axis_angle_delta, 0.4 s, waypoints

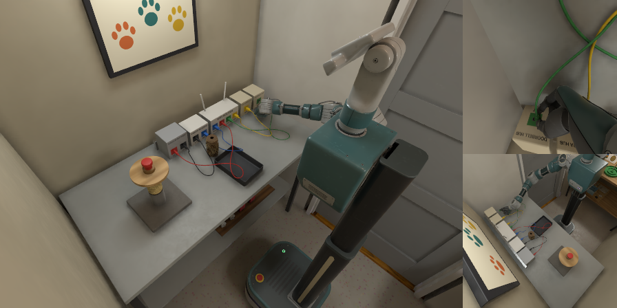R 662 -436 62, 71 -70 -6, 0 9 -100, 0, tips 7 38 123, 17 57 125, 6 45 63, -10 43 55, -22 42 50. Base. Camera -91 598 961, 48 -49 -73, -70 -71 2

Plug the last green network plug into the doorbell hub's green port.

position: 0.5 -0.3 -2.0; rotation: -0.95 -0.29 -0.08 1.8; thumb: 1.0 1.5 -0.4; index: 0.2 -1.6 -0.6; middle: 0.0 0.0 0.0; ring: 0.0 0.0 0.0; little: 0.1 -0.1 0.1
base: 0.0 0.0 0.0
